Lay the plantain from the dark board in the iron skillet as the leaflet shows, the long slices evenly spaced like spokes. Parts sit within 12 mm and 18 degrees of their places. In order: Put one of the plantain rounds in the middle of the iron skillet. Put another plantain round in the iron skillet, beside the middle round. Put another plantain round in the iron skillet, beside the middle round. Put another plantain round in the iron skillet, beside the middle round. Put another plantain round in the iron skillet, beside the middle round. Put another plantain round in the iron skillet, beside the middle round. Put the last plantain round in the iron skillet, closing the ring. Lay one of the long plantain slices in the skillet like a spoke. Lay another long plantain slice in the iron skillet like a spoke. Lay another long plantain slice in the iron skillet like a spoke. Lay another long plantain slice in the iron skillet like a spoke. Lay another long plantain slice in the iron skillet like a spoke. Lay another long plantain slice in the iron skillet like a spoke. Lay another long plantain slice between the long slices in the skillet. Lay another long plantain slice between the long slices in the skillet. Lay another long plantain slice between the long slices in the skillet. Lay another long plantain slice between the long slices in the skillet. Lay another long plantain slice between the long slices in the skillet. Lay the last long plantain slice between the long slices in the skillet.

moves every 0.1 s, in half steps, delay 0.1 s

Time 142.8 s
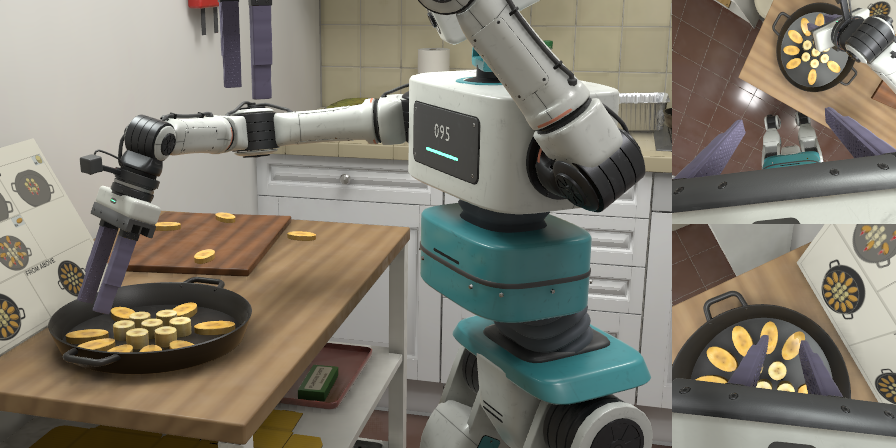C515 R408622592467591476442500581049e464571674 L470541572500600500463500593128e537502552

R498496612502514496500
R498498612502514496500
R498500610502514496500e529490577
R498502612505514494500
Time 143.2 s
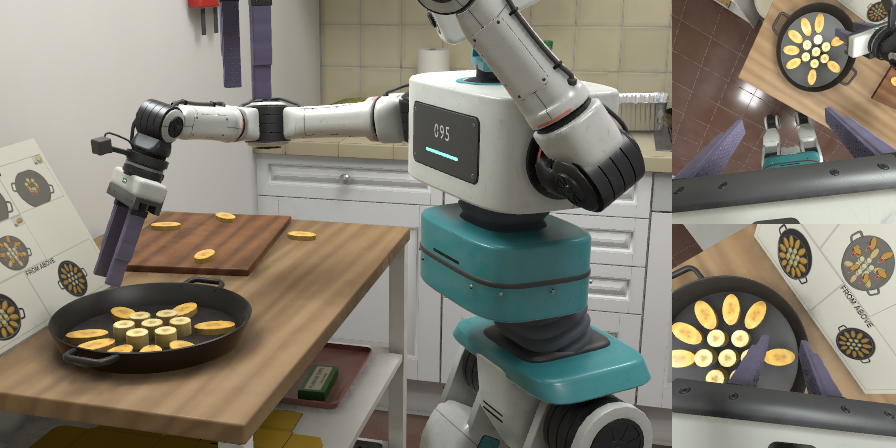C515 R407621617466592481451500587049e470570692 L470541572500600500463500593128e537503552

R498500612503512494500
R498498610502512496500
R498500610502514496500
R498500610503514494500
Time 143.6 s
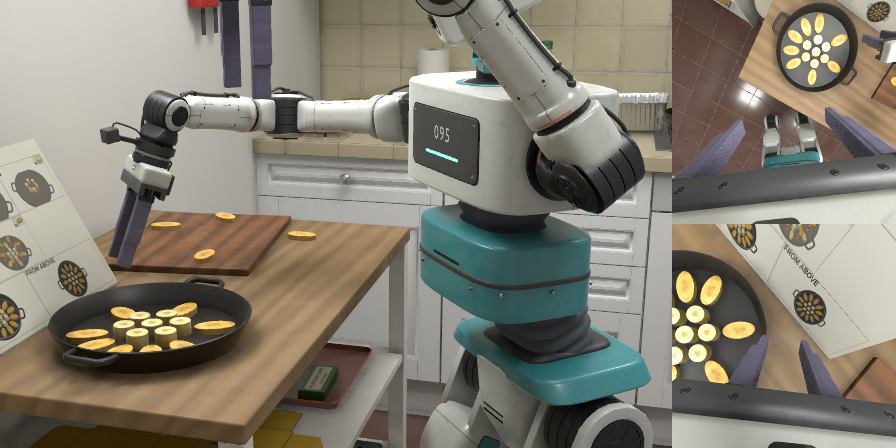C515 R407621638467593485458500591049e476569703 L470541572500600500463500593128e536503552

R498500612503514494500
R498500612502514496500
R498500612502514496500
R498498610502512496500e537486536
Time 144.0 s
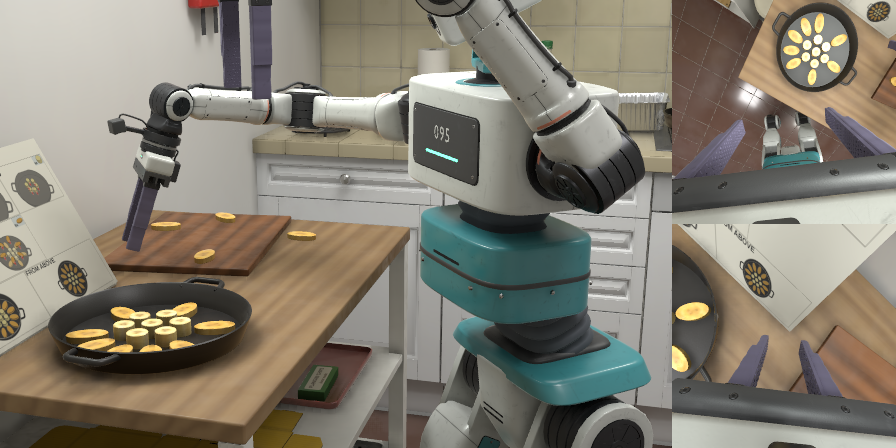C515 R406621666470595490469500595049e487568717 L470541572500600500463500593128e536503552

R498500610502512496500
R498500610500514496500
R498500610501514494500
R498498610502514496500
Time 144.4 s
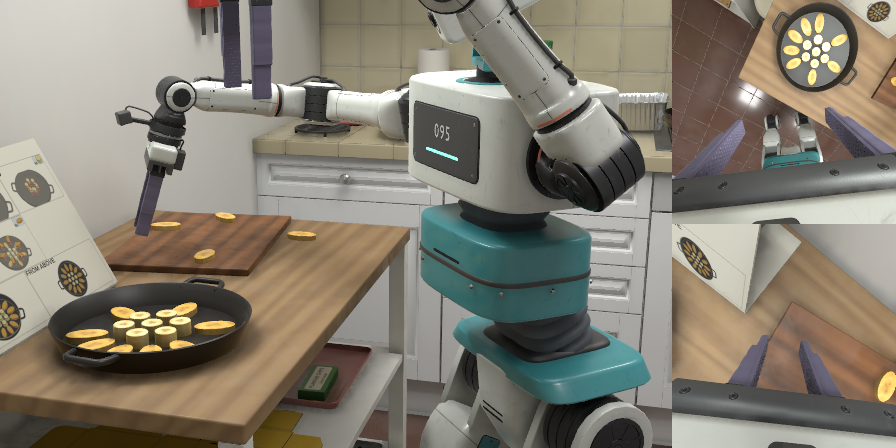C515 R406621691472596493479501598049e494566723 L470541572500600500463500593128e537502552

R498500610502514496500
R498500612502514496500
R498500610502514496500
R500500610500514496500
